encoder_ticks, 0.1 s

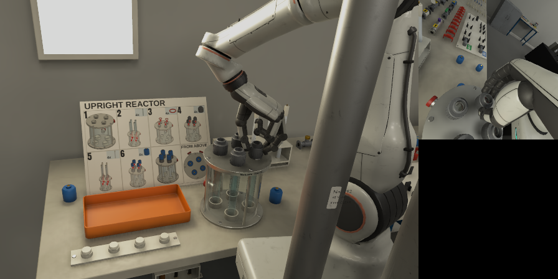R joints -31 2 117 -61 104 106, 432 86 227, 1 0 -100, -16 -99 0, 32, tips 20 40 177, 34 94 178, 9 93 177, -14 58 84, -30 57 76. Torso joints 494. Base. Camera -405 374 642, 89 -16 -42, -15 -99 7
1699,2074,3381,1358,3236,3249,32,20,40,177,34,94,178,9,93,177,-14,58,84,-30,57,76,494,0,0,2048

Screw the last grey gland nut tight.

1756,2153,3288,1406,3364,3355,18,24,72,167,32,80,174,9,81,173,-15,59,81,-30,58,73,494,0,0,2048
